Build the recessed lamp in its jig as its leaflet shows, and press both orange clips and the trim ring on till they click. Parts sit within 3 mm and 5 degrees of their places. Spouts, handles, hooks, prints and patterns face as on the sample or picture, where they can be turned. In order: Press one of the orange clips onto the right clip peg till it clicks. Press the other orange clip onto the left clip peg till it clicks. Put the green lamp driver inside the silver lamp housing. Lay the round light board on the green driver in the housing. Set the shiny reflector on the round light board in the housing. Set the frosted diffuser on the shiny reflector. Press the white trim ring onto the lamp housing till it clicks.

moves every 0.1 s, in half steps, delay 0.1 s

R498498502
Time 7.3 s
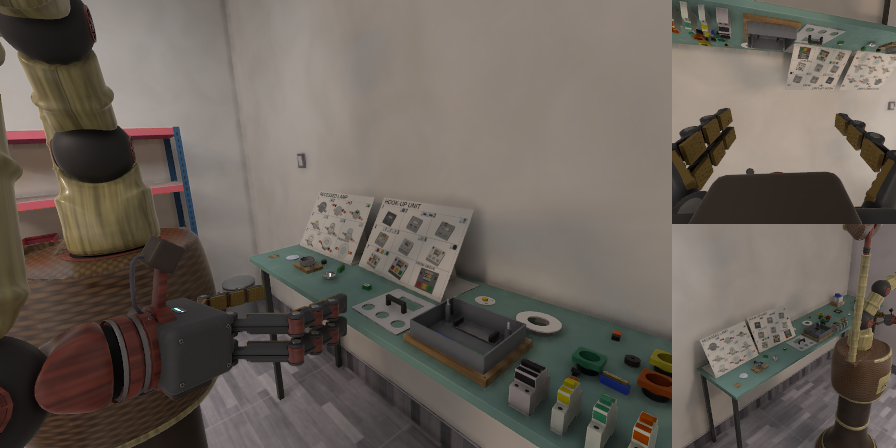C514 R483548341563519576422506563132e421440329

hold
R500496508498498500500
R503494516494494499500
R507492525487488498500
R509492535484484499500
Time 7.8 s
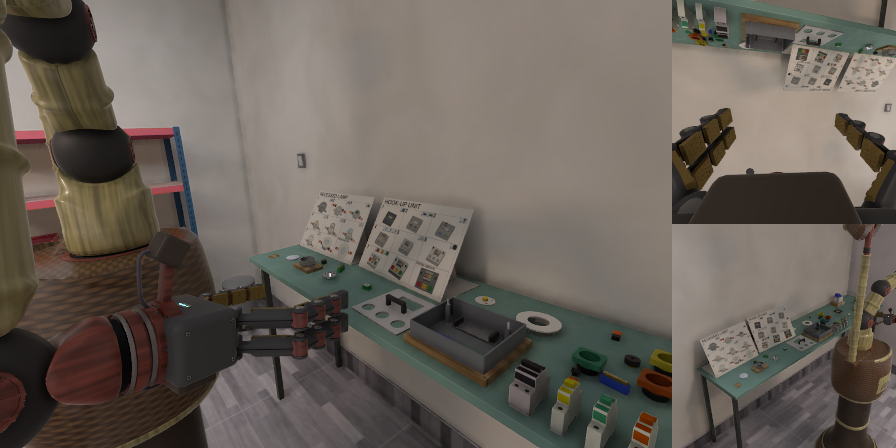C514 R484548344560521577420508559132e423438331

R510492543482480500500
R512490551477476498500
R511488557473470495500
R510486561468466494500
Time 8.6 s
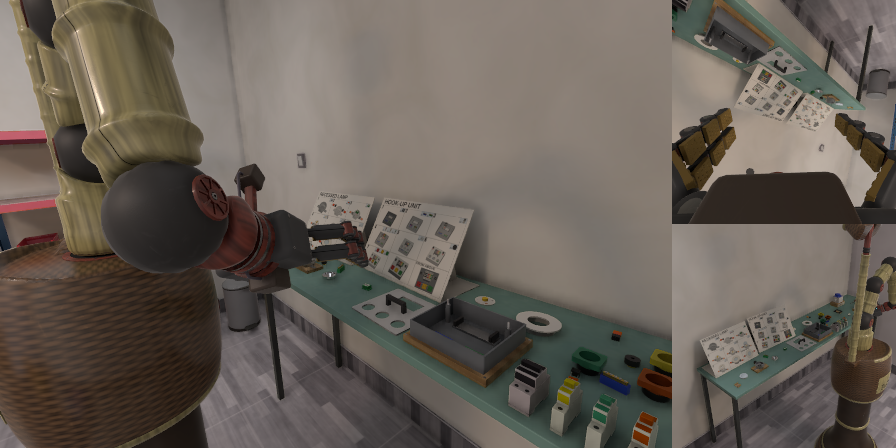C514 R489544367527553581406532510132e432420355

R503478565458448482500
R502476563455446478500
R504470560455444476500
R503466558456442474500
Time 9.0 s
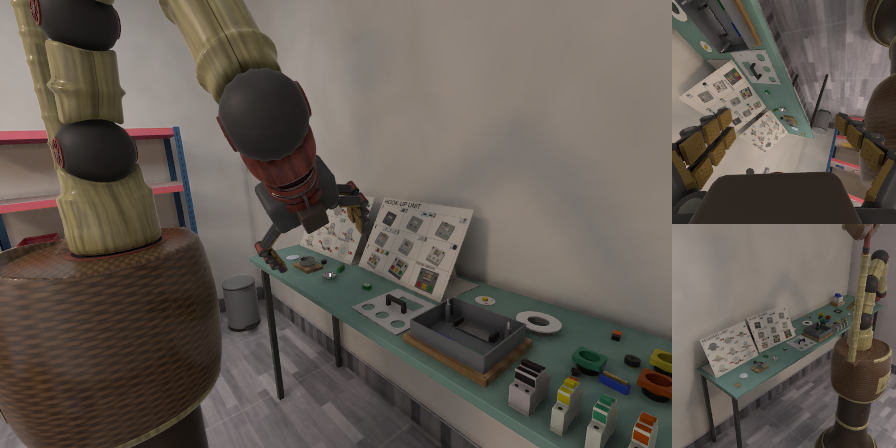C514 R490540380507574567416541464132e431408374

R507464554457440470500
R510460553459438467500
R512454553459438467500
R514448552460438465500
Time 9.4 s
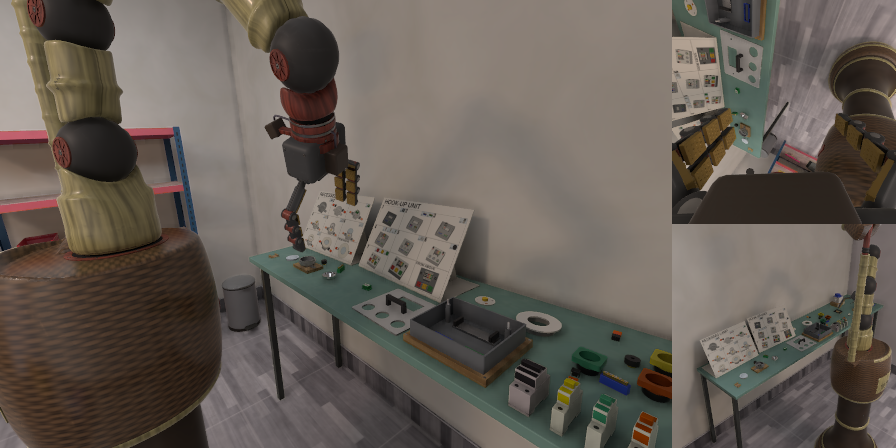C514 R493532391501590543451538422132e421398393

R517446554462440465500
R519442553466440464500
R521438555468442463500
R519436557471444465500
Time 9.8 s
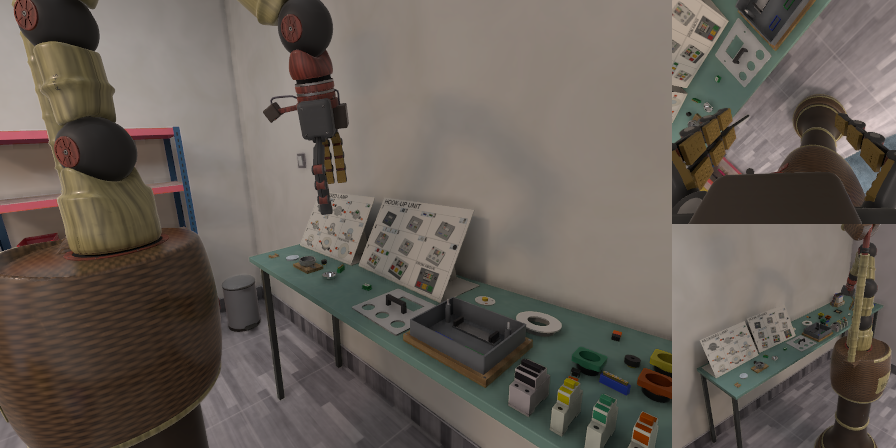C514 R497521402512597520498521402132e406392405

R518434558473448465500
R514436558477450466500
R511436557480454469500
R509440555482458471500
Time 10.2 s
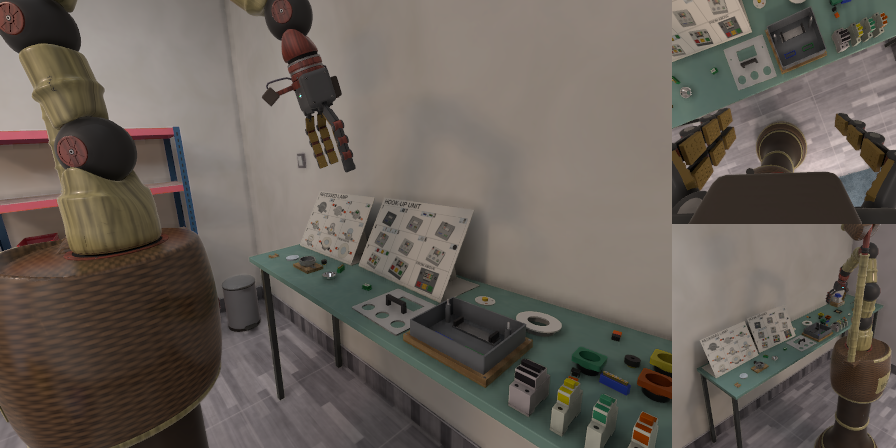C514 R501508414529595509535498406132e391389409

R506444552484462473500
R503450546487466476500
R502454540490470480500
R501462535493476483500
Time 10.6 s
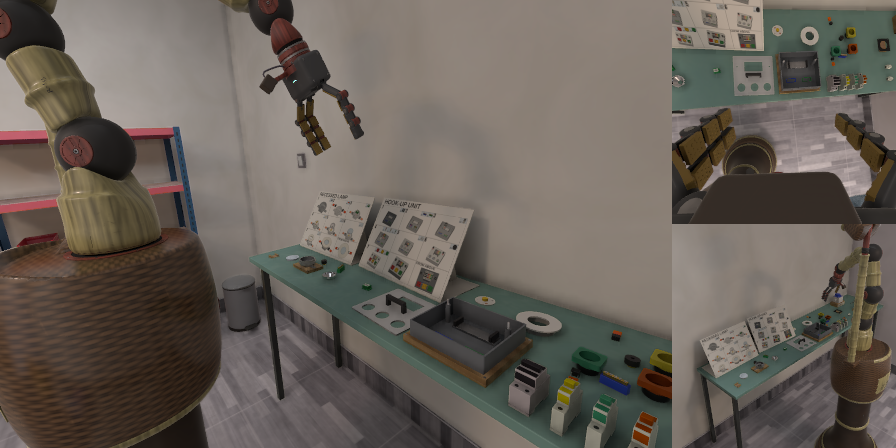C514 R502498425543590508555481419132e379389409

R499470527493482487500
R500478518496488491500
R500486508499494494500
hold
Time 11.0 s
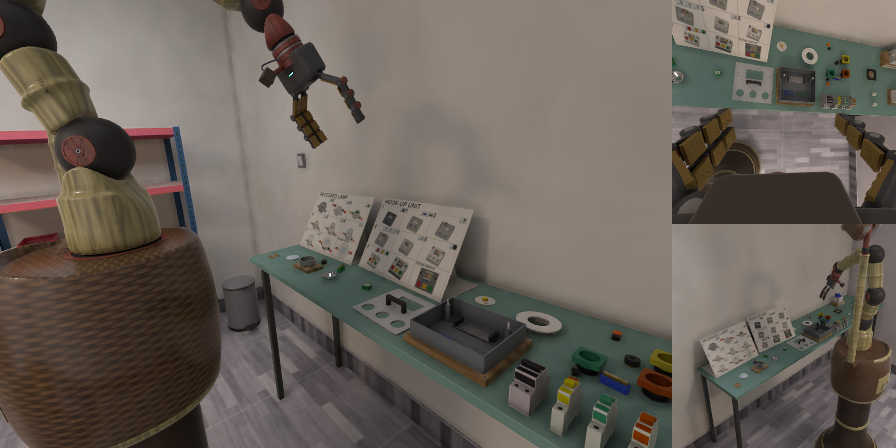C514 R502494429549587509561474425132e375389408

hold
hold
R498498498
hold
B503495500
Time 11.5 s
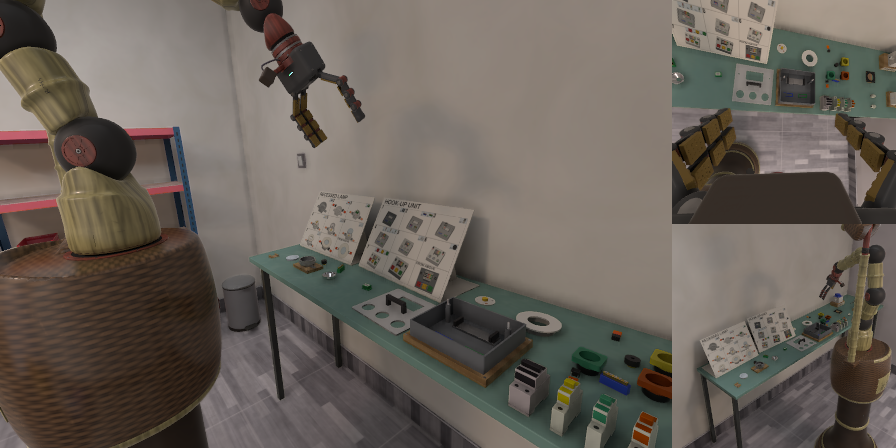C514 R502494429549587510561474425132e375389408

B508488500
B514478500
B519469500
B524460500
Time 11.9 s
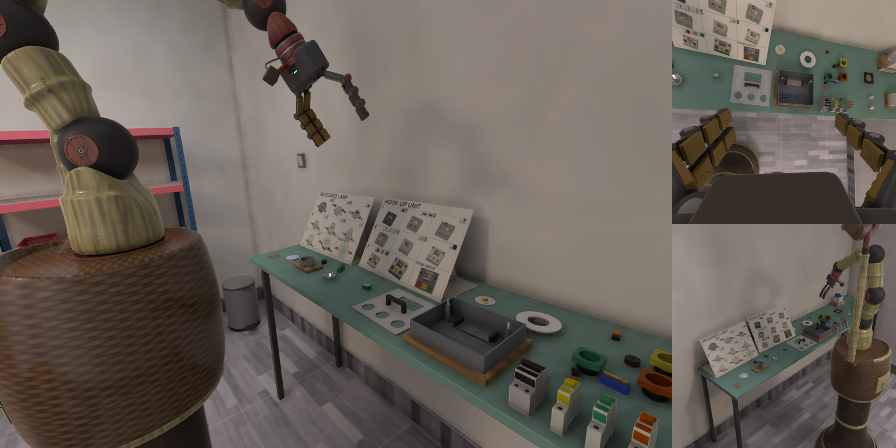C514 R508493427549586509561473425132e384389405

B529454500
B533448500
B536443501
B538440501
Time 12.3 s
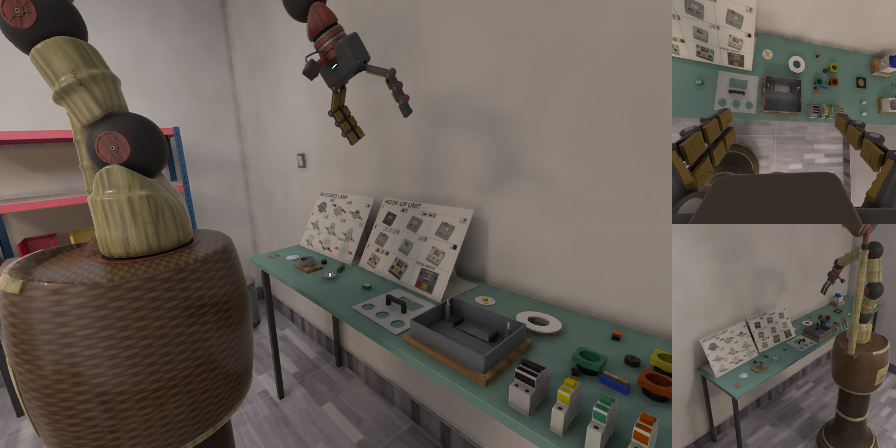C514 R530494418549587510561474425132e407389395

R499496496500498500500 B538439500
B538439500
B537440500
B536444500
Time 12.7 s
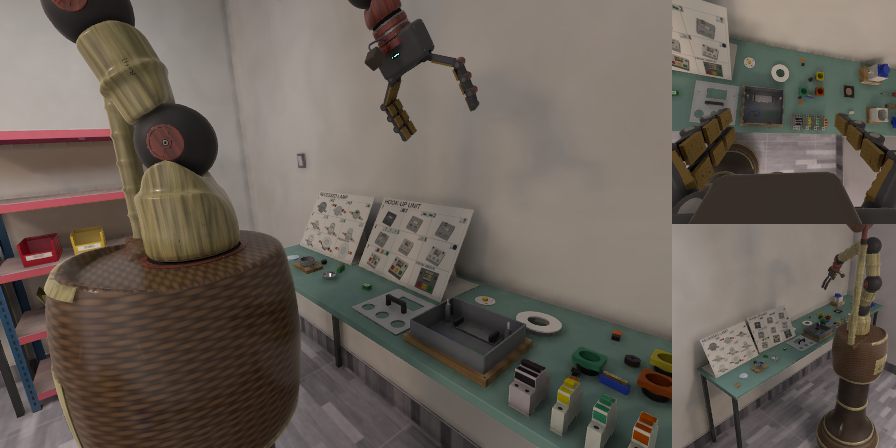C514 R557494407549587510562474426132e433389384

R496498499 B533448500
B529454501
B524461501
B519469500
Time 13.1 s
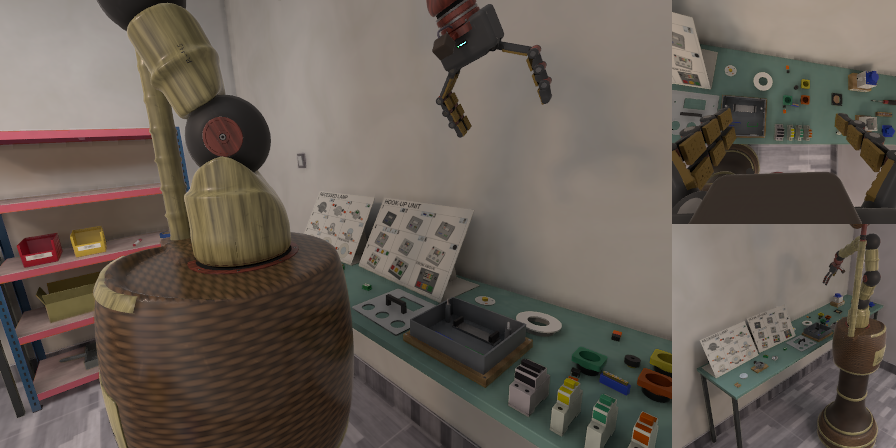C514 R580494398549587510562474426132e454389376

B514478500
B508488500
hold
hold
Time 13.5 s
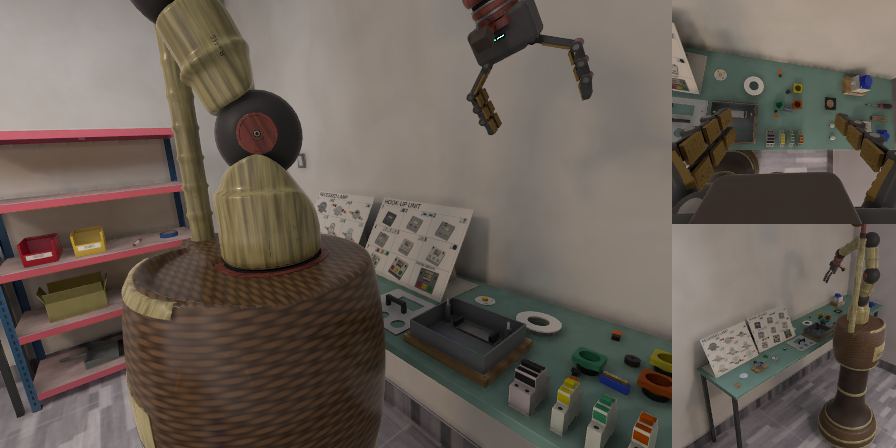C514 R589494394549587510562474426132e460389373

hold
hold
hold
hold
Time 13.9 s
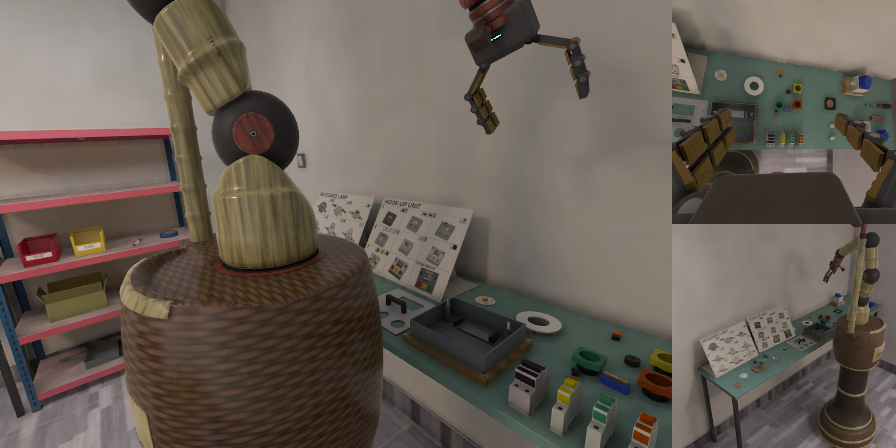C514 R588494395549587510562474426132e461389373

hold
hold
hold
R498498498
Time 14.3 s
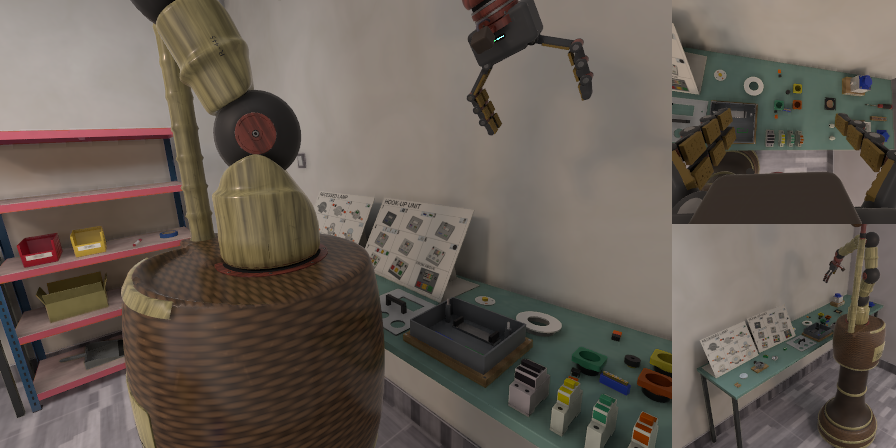C514 R588494395549587510562474426132e461389373

R500504498
R500512498e504514501
R498520498e502524500
R498526498e500534500
